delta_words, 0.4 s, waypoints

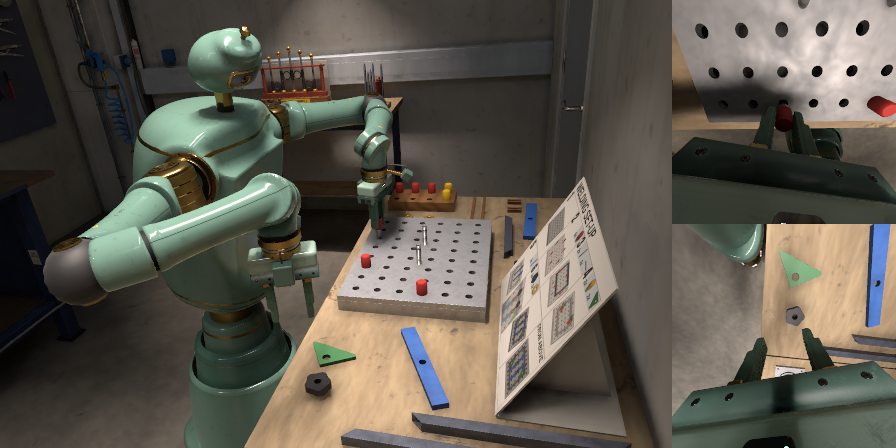R -127 505 747, 1 100 0, 100 -1 7, 50. L 51 585 1248, 0 100 0, -51 0 -86, 23. Base. Camera 674, -4 42 91, 99 10 0

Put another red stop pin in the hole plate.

R right 0 L down 3 away 1 tipaway 0 close 9 B500500500
